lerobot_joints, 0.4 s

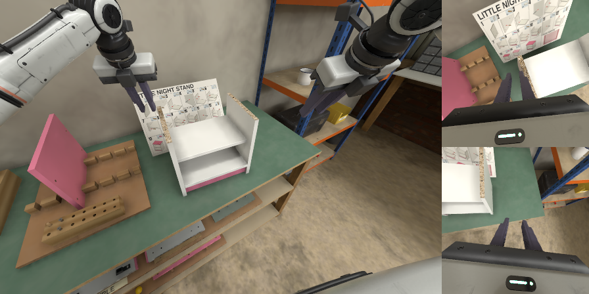R joints 125 73 -99 120 85 -93 47, 460 -363 356, 47 -13 -88, -6 -99 12, 36. L joints 93 10 -66 55 66 -95 36, 663 87 320, 34 -3 -94, -7 -100 1, 22. Torso joints 390. Base. Head -15 43. Camera 149 -22 584, 70 -19 -69, -26 -97 0
{"right_j1.pos": 124.5, "right_j2.pos": 73.5, "right_j3.pos": -98.7, "right_j4.pos": 120.4, "right_j5.pos": 85.2, "right_j6.pos": -92.6, "right_j7.pos": 46.5, "right_grip.pos": 28, "left_j1.pos": 92.8, "left_j2.pos": 9.6, "left_j3.pos": -66.2, "left_j4.pos": 54.8, "left_j5.pos": 65.6, "left_j6.pos": -95.1, "left_j7.pos": 36.5, "left_grip.pos": 17, "t1.pos": 390.4, "forward.pos": 0.0, "left.pos": 0.0, "turn_left.pos": 0.0, "pan.pos": -14.9, "tilt.pos": 43.4}

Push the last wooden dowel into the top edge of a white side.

{"right_j1.pos": 124.7, "right_j2.pos": 73.3, "right_j3.pos": -98.6, "right_j4.pos": 120.2, "right_j5.pos": 85.3, "right_j6.pos": -92.8, "right_j7.pos": 46.4, "right_grip.pos": 28, "left_j1.pos": 86.9, "left_j2.pos": 27.1, "left_j3.pos": -66.2, "left_j4.pos": 79.5, "left_j5.pos": 67.0, "left_j6.pos": -98.9, "left_j7.pos": 49.1, "left_grip.pos": 17, "t1.pos": 387.9, "forward.pos": 0.0, "left.pos": -0.1, "turn_left.pos": 0.0, "pan.pos": -14.9, "tilt.pos": 43.4}
